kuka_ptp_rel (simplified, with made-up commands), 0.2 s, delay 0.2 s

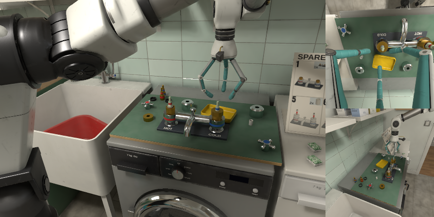R joints 44 126 -70 103 -68 65 135, 213 -637 1007, 0 -1 -100, 92 38 0, 61, tips 0 -37 186, 32 19 186, -32 18 186. Torso joints 394. Base. Camera -461 -253 1383, 85 -21 -48, -27 -96 -6

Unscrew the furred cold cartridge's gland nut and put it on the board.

PTP_REL {A1 -0.76, A2 -2.00, A3 -2.56, A4 -0.24, A5 -1.32, A6 -3.27, A7 0.86}
GRIP(61.1)
